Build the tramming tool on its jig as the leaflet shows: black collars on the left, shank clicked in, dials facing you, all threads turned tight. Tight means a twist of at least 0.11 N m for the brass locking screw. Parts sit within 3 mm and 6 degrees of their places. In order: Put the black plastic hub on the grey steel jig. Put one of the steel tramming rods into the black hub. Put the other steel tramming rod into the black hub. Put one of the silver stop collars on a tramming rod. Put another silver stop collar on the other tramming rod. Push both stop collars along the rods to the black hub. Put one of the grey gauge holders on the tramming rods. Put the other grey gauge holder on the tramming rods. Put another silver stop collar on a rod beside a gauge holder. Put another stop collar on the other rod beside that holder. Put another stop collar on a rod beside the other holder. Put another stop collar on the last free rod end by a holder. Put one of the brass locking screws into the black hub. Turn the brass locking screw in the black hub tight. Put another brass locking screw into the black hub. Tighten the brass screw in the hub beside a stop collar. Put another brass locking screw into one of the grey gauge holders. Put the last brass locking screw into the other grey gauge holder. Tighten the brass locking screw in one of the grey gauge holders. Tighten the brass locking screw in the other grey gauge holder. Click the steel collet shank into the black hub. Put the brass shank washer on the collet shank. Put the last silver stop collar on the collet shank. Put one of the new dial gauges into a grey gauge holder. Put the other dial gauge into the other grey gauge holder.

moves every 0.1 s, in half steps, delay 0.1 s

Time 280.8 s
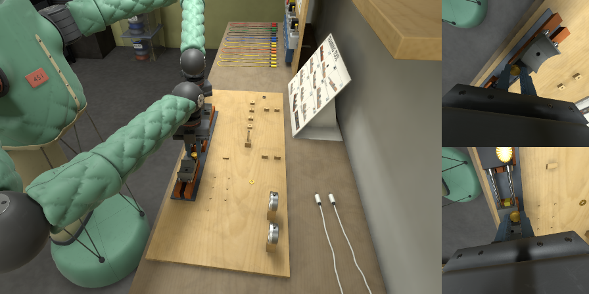C543 R470657416499600498598500481020e412587306 L470657474500600502597499524021e451569594

R501498510504606498500 L497502494496608500500
R501498508504614498500e504512504 L497502494498616500500e505508493
R501498508504616496500e505508506 L496502496500616500500
R501498508502616498500 L498502496498616500500
R501498508502614498500 L498502496498614500500e505508491
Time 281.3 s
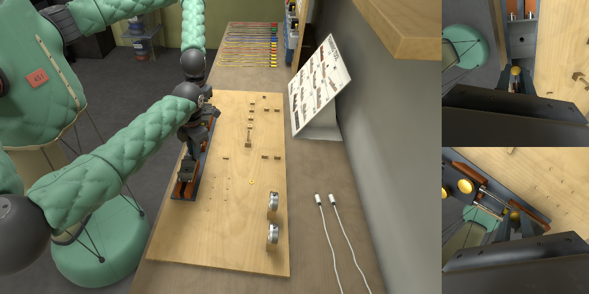C543 R470657416500600499548499412020e412589306 L470657474500600501581500441021e451569594

R501498508502614498500 L498502496498616500500
R499498508504616498500 L498502496498618500500e505504491
R499498508504614498500 L498502496498616500500
R499500506504614498500e502512504 L498502496498614500500e504506496
R499500508504616498500 L498502496498616500500
